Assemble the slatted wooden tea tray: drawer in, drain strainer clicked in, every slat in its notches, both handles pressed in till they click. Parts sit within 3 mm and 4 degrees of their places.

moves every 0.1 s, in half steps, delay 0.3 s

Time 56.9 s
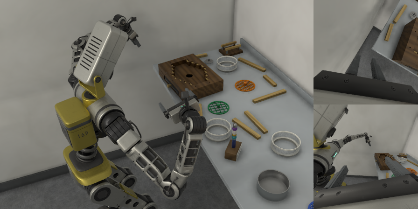C537 R504709531469512594591474533110e498770469 L458757740536590525557500418032e390722682

B561496441
B556497445
B548498453
B537498464
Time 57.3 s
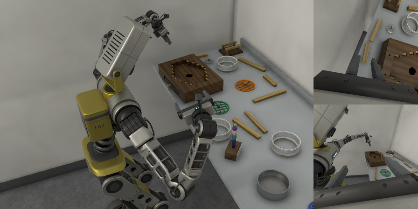C537 R522709526485512598595474518110e505770466 L512757739540590519543500409032e436722694

B524499477
L496498501 B510500490
L492498503
R496498503
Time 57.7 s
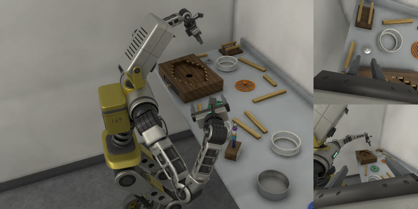C537 R535709520498512599596474505110e510770463 L553757733541590513531500405032e467722698

L500498500
hold
hold
hold
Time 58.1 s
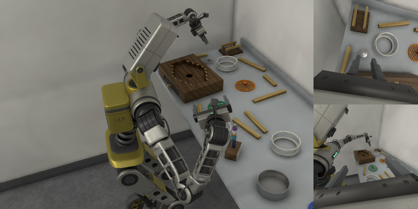C537 R535709520499512599596474504110e510770463 L555757733542590513530500405032e467722698

L500514502
L503532504
L503554506
L505566505
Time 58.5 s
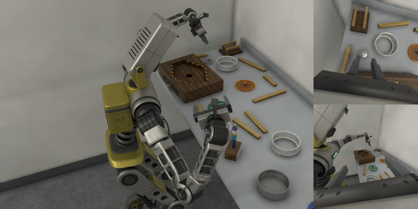C537 R535709520499512599596474504110e510770463 L555757733542590513530500405032e467723698

L505570505
L505568507
L503554506
L503538504
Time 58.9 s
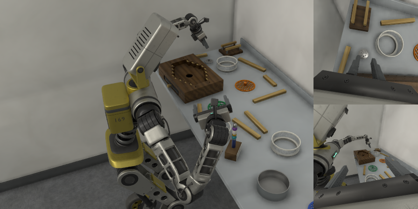C537 R535709520499512599596474504110e510770463 L556770734542590513530500405032e467726698

L500518502
hold
L500500500
hold
